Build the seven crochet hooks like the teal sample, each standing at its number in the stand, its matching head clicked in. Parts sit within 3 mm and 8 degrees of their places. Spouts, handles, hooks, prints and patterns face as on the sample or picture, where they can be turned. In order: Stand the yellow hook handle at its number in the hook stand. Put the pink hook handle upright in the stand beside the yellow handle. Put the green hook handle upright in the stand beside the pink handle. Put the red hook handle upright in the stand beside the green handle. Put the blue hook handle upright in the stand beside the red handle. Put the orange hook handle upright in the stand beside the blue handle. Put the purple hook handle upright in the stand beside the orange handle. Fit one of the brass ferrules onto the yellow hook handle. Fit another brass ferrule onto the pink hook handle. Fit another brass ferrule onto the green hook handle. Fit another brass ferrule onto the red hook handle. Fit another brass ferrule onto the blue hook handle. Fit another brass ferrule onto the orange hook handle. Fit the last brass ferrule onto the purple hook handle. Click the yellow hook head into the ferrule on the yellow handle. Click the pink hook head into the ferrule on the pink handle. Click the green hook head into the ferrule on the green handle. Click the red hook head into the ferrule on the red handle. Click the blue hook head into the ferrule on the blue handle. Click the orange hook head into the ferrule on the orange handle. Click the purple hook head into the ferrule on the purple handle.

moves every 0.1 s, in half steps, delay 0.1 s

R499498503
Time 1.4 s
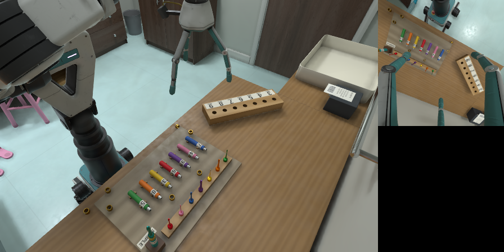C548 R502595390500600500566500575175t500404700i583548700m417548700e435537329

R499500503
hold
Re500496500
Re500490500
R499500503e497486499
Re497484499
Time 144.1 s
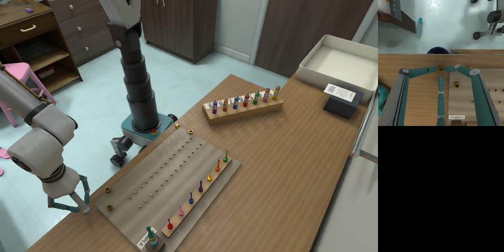C548 R414670324500600500593500537024t500481700i516509699m484509699e364539376

R501526502
R499518503
R499508503
hold
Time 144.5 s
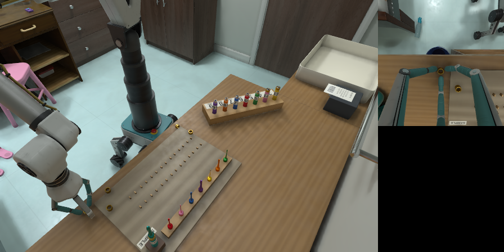C548 R414675324500600500593500537024t500481700i516509699m484509699e365542375

hold
hold
Rt500503500i498499500m501499500
Rt500505500i496498500m503498500
Rt500505500
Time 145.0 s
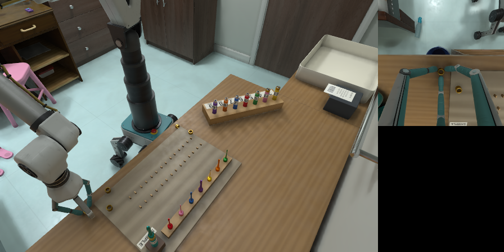C548 R414676324500600500593500537023t500482700i515509699m484509699e365542375

Rt500505500i496498500m503498500
Rt500505500i496497500m504498500
Rt500502499i498498499m502499499
Rt500505498i493495497m508496497
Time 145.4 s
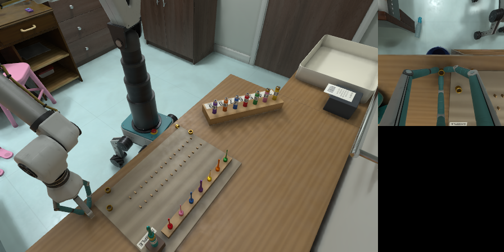C548 R414676324500600500593500537015t500488700i512507700m486508700e365542375

Rt500509496i487493495m513492495
Rt500510496i486493494m514492495
Rm513492495
hold
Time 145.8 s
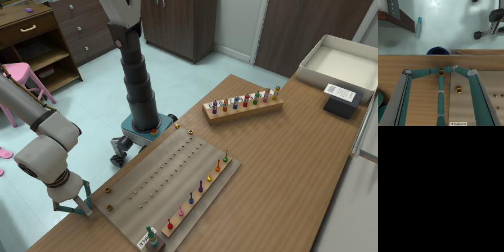C548 R414676324500600500593500537013t500489699i511506699m487507699e365542375

Rm514492495
Ri487494495
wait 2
R500486504t500512496i483492493m518490493
R502474506i482492493m519490492
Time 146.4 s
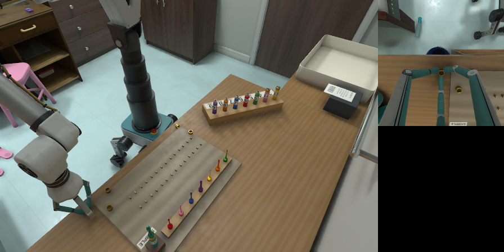C548 R414676324500600500593500537012t500489698i511506699m487507699e365542375

R514458514500498500500i481492493
R531450527
R560450546500496500500
R584456565500494500500
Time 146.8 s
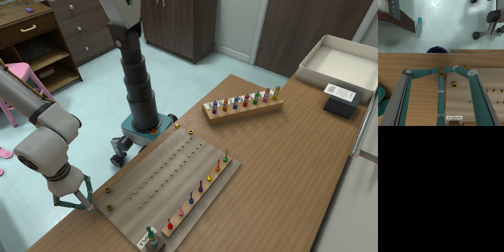C548 R416671325500600500593500537012t500490698i511507699m487507699e364539376

R600464576500494500500
R607470582500494500500
R610474583500494500500
R610476585502492499500i481492492m520490492
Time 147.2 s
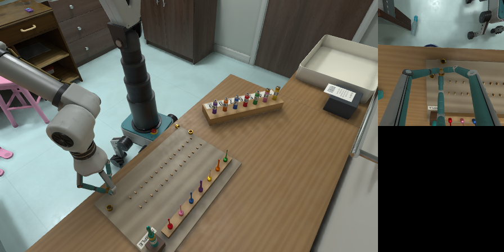C548 R433664338500600500591500541012t500490698i511507699m487507699e365540376

R610476583
R610478583500494500500
R610476583500494500500
R610476583500492500500
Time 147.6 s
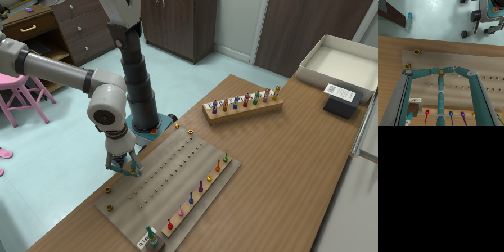C548 R449661350500600500590500543012t500490698i511507699m487507699e369548373

R610476583500492500500e560570482
R610476583
R610476583500494500500
R610476583500494500500
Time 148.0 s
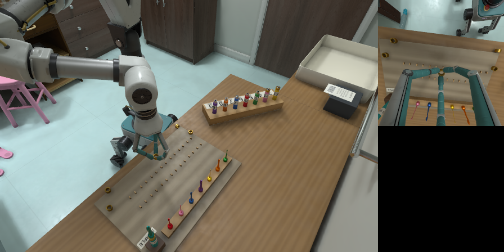C548 R470657365500600500588500547012t500490698i511507699m487507699e379560370

R610476583500492500500i481493492m521490491
R610476583499492498500
R610476583499492498500
R610476583499494498500t500511496m520491491
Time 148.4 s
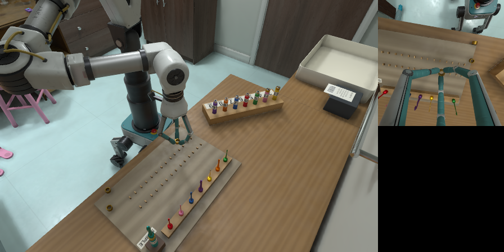C548 R488654379500600500586500551012t500490698i510507699m487507699e395573369

R610476585500494500500
R610478583500494500500
R610476583500494500500
R610476583500494500500
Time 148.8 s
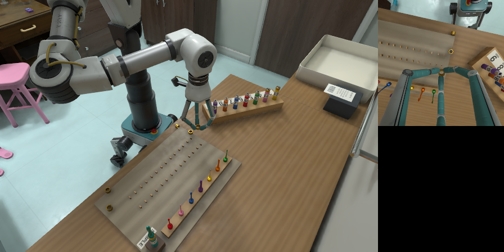C548 R506650392500600500584500554012t500490698i510507699m487508698e414582371

R610476583500494500500
R610476583499492498500
R608476584499492498500
R608476584e616500549
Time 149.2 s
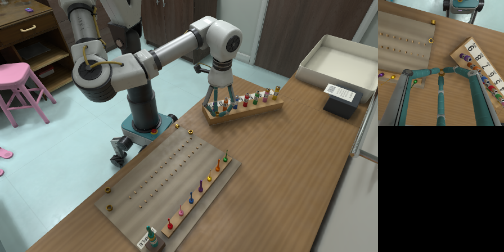C548 R522647404500600500582500557012t500490698i510507699m487508698e435587378

R608476584499494498500t500510497i480492492m521492492
R610476583499494498500
R610476583499492498500
R610476583
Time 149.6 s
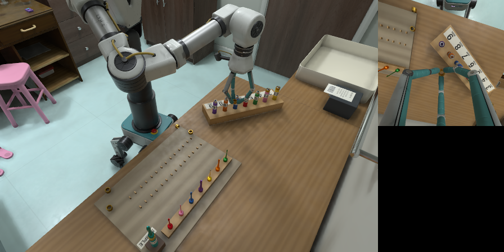C548 R540644418500600500580500560012t500490698i511507699m487508699e455587387

R607478582499494498500
R601478578499494498500
R587480568499494498500
R572482557
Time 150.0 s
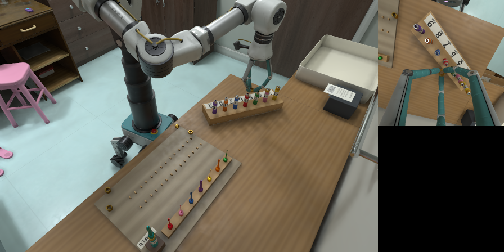C548 R558640431500600500578500563012t500490698i511507699m487508699e473584400

R551486541499496498500
R534490528
R516494515
hold
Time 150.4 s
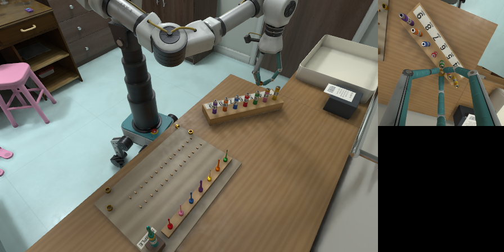C548 R568638439500600500576500565012t500490698i511507699m487508699e482581409

hold
R499498503500500500500
hold
Rt499509497i480493492m520490492
hold
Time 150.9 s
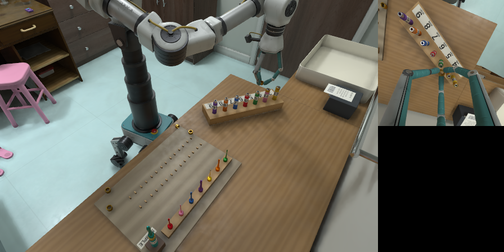C548 R569638440500600500576500565012t500490698i511507699m487508699e483581410

hold
hold
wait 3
Rt499509497i480493492m521492492
hold
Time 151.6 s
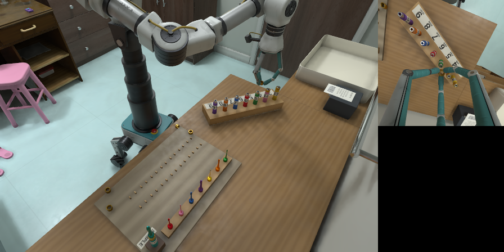C548 R569638440500600500576500565012t500490698i510507699m487508699e483581410

hold
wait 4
R496510501t499509497i479493491m522491491
R494524502502500499500t499509497
R492536501t499509497
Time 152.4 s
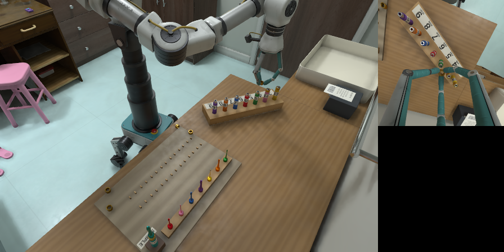C548 R569638440500600500576500565012t500490698i510507699m487508699e483581410

R492540501504500499500t499509497
R492534503
R494524502501500497500
R497516503
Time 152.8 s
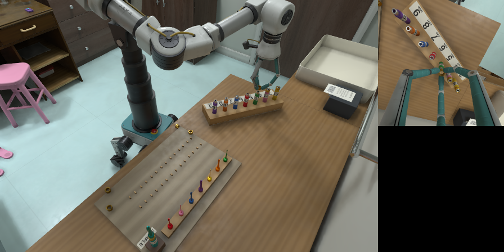C548 R568645440501600502576498565012t500490698i510508699m487508698e481584409

R499510503
R501506502
hold
R501504502
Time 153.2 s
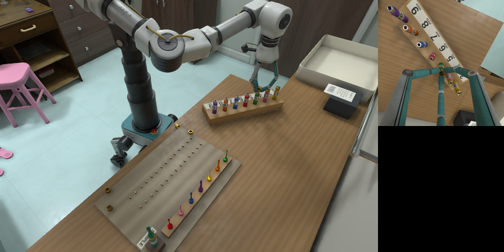C548 R568647440502600502576498565012t500490698i510508699m487508699e480586409

R501506502
R499508503
R499510503
R499510503
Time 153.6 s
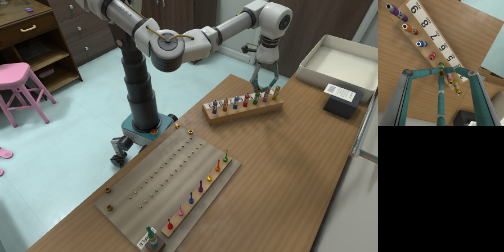C548 R568648439502600502576497565012t500490698i510508699m487508698e480586409

hold
hold
hold
hold
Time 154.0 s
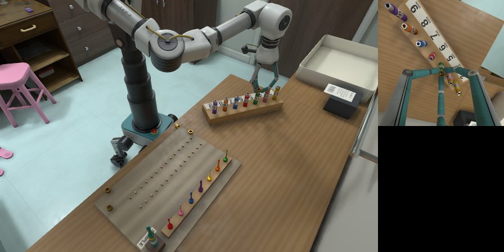C548 R568648439502600502576497565012t500490698i510508698m487508698e480586409

R495500504
R494494507t499508498
R493490509
R492490512
R491490510e500492494
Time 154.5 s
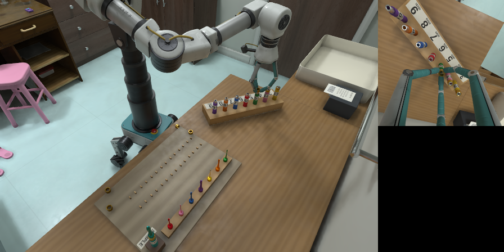C548 R568648440502600502576497565012t500490699i510507698m487508698e480586409

R493490509
R496490506
R499490503
R501490497
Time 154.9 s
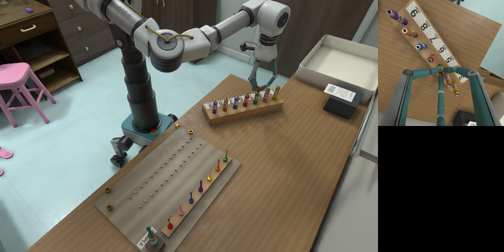C548 R567646441502600502576498565012t500490699i510507698m487507698e480585408

R502492493
R502494493t499509497m523492492
hold
hold
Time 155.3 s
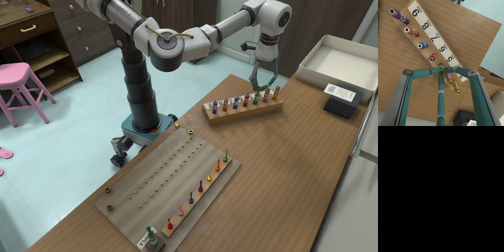C548 R567646440502600502576498565012t500490699i510507698m487508699e480585408

hold
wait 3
R501502504500500504500
R505504502501500508500
R505506502501500508500
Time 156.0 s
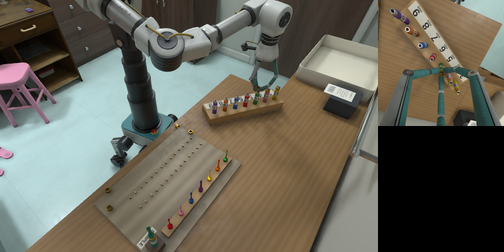C548 R567646440501600502576498565012t500490699i510507698m487508699e480584408

R505504502500500506500
R503502501
R503502501
hold
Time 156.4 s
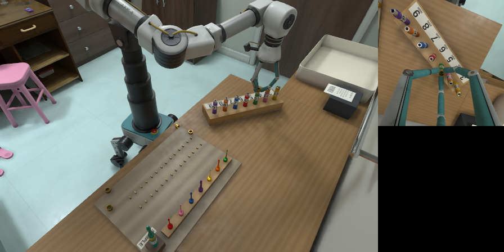C548 R568647440497600502576501565012t500490699i510507698m487508699e482583411

R501502502
R501502502
R501502502
R501504502
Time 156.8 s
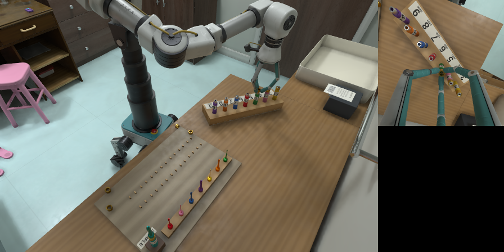C548 R568648439497600502576501565012t500490699i510507698m487508699e482583411

R499506503
R499508503t499508497i479493492m524492490
R499508503
R499508503
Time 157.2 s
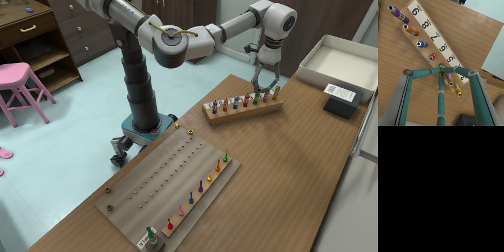C548 R568648439497600502576501565012t500490699i510507698m487508699e483584411

hold
hold
hold
hold
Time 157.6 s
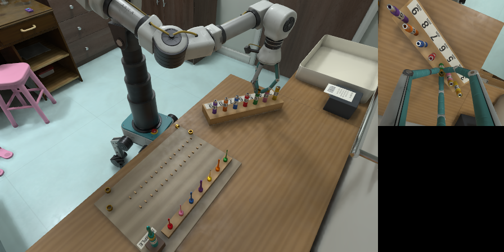C548 R568649439497600502576501565012t500490699i511507698m488508698e483584412

R497506503t499514495i472490488m533486484
R497510503t499516494i470489487m535485483
R497516503t499516494m533486485
R496518501t499515494i469489486m531487485
R497520503t499515494
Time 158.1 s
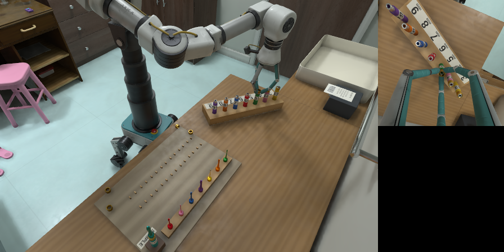C548 R568650439497600502576501565011t500491698i511507698m488508698e482584412

R497518503t499515495
hold
Rt499514495m532486486
hold
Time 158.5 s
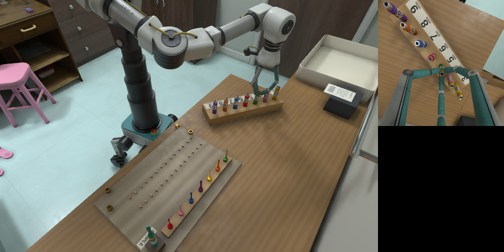C548 R568651439497600502576501565011t500491698i510507698m488508698e482585412

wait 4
R497504503t499512496i471491488m530488487
R496498501501506502500t499510497i473492489m528489488
R496498501501538502500t499509497i474493490m527489489
R497498503501576502500t499509497i475494490m526490489
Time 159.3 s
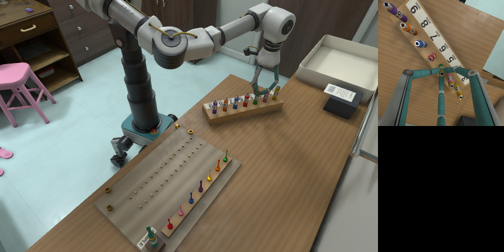C548 R568651439497600502577501564012t500491698i510507698m488508698e482585412

R496500506500606500500t499509498m525490490
R496500508498612501500t499508498i476494491
R498500507500584500500
Rt499508497m524490490
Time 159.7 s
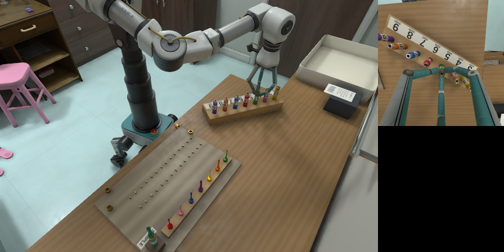C548 R568651440498600503598501521012t500490699i511507698m488508698e481589413

R499500503500518500500t499508497i477494491
Rt499508497
Rt499508497m524491491
hold
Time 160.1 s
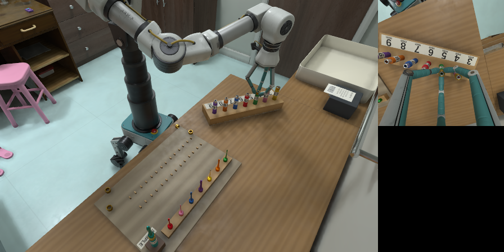C548 R568651440499600504600501500012t500490699i511507698m488508698e481590414

Rt499504499i488497496m512495496
Rt500500501i500500501m500499500
R499498503t500499500i501500500m499500500
Rt500498500i501501500m499501500
Rt500498499i501501499m499501499
Rt500497500i502502500m498501500
hold
Rt500496500i501500500
Rt500496500i501500500
Rm501499501
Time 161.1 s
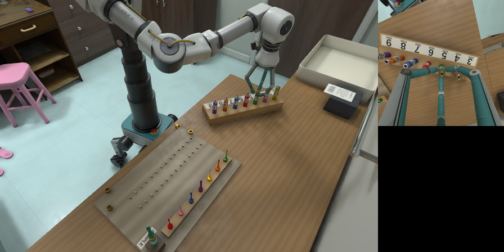C548 R568651440499600504600501500021t500485699i514509699m484510699e481590414

Ri501500501
Rm500499501
Ri501500500
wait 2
R501496502
R504494500
hold
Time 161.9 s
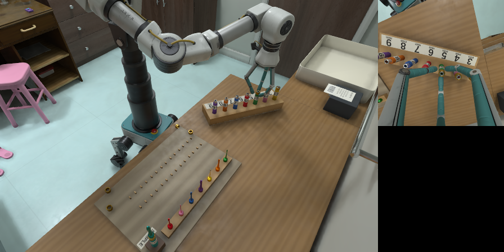C548 R568651440499600504600501500024t500482699i516509699m484509700e481590414

hold
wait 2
Rt500504501i496498501m505497500
hold
Rt500504500i496497500m505497500
